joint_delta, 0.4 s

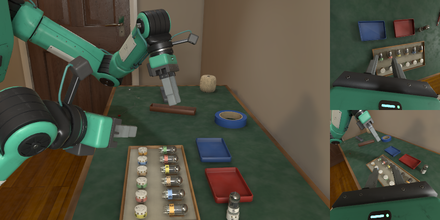R joints 7 25 6 128 -105 78 -34, 507 -194 188, 47 79 -40, 87 -50 4, 39. L joints 51 20 -44 105 -130 101 45, 611 52 162, 28 -27 -92, -24 -95 20, 38. Torso joints 630. Camera 601 -705 425, -2 93 -36, 100 2 1

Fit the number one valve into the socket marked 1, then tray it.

R517482403437471508444500 L586416381327570512599500
